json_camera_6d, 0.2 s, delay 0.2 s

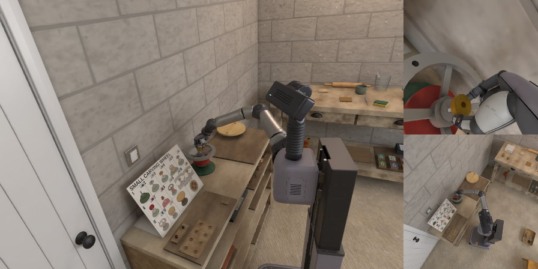R -12 86 1589, 11 87 47, -89 -13 44, 14, tips 13 20 104, 13 57 105, 5 37 53, -8 36 47. Base. Camera 976, -11 -88 -47
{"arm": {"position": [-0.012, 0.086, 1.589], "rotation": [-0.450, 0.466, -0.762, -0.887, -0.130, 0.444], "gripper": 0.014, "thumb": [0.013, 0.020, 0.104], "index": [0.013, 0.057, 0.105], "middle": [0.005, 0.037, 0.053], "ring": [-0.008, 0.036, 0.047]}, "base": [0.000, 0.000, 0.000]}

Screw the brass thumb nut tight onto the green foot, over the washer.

{"arm": {"position": [-0.011, 0.089, 1.592], "rotation": [-0.453, 0.433, -0.779, -0.888, -0.146, 0.435], "gripper": 0.000, "thumb": [0.014, 0.037, 0.099], "index": [0.015, 0.039, 0.100], "middle": [0.005, 0.038, 0.054], "ring": [-0.008, 0.036, 0.047]}, "base": [0.000, 0.000, 0.000]}
